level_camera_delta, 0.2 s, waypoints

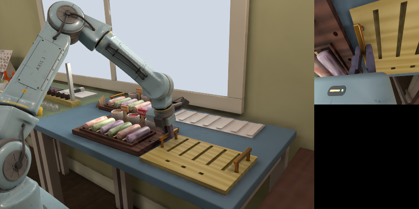R 28 366 837, 18 96 20, 76 0 -65, 11. Base. Camera 415, -1 29 96, 100 5 0

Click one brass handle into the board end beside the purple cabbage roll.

R500492500500500500489 B500500500
